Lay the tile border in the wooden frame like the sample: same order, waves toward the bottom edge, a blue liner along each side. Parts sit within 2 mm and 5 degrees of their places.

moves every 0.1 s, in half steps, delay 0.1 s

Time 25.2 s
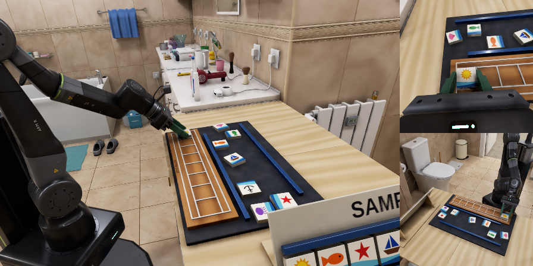C527 R485599443568572515522500402047e386507387

R500502498500500502500
hold
hold
hold
hold
R502476500
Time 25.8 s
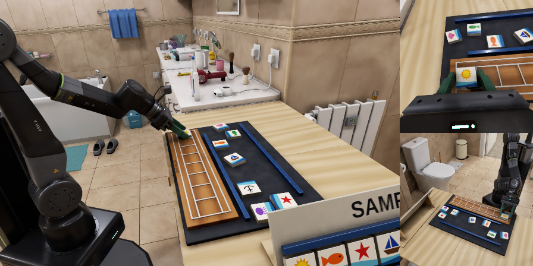C527 R485599443568572515522500402057e386507387

R506452501
R524446499
R551452499500502500500
R577470500500504500500
R593486500500504498500
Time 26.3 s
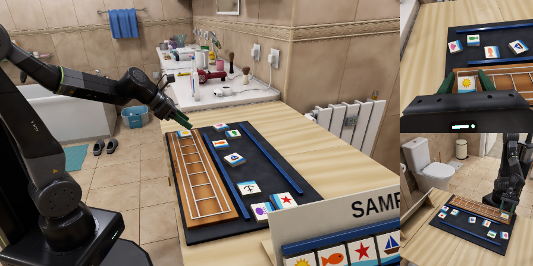C527 R489590443568572515522500402056e385507386

R601496499500504498500
R601500499
R599500499500504498500
R591500500
R571506499
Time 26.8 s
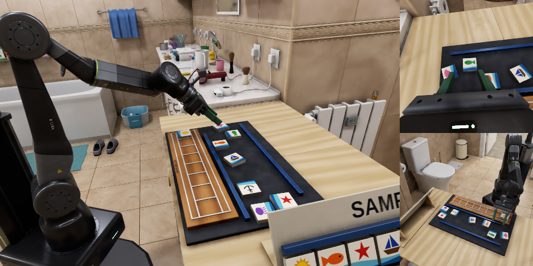C527 R517587443568572513518500402056e402508399

R551510499500502498500
R527506497
hold
R498498500
hold
